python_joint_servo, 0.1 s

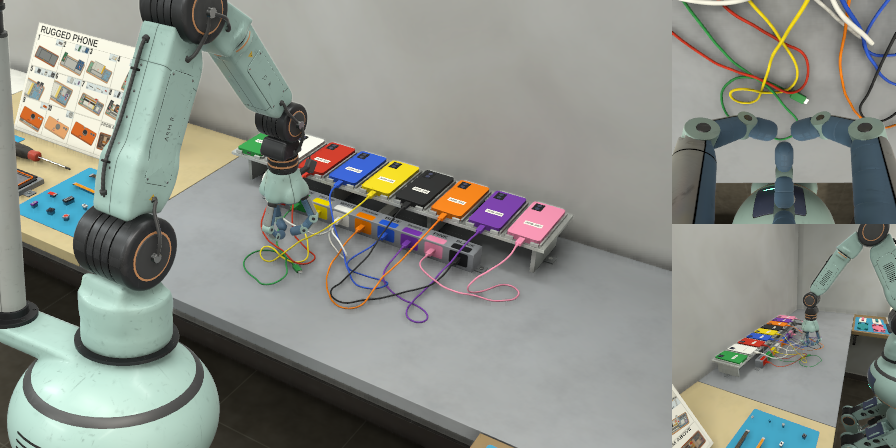R joints 5 14 124 1 33 118, 367 -37 83, 0 0 -100, -56 -83 0, 15, tips 0 -16 133, 14 8 132, -13 8 132. Torso joints 232. Base. Camera -874 -842 1019, 74 41 -53, 48 -87 0
arm.servo_j([0.094, 0.240, 2.158, 0.024, 0.576, 2.057])
arm.gripper.move(0.015)
arm.move_thumb(0.000, -0.016, 0.133)
arm.move_index(0.014, 0.008, 0.132)
arm.move_middle(-0.013, 0.008, 0.132)
torso.move(0.232)
base.move(0.000, 0.000, 0.000)

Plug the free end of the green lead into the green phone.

arm.servo_j([0.062, 0.246, 2.161, 0.014, 0.567, 2.026])
arm.move_thumb(0.000, -0.016, 0.132)
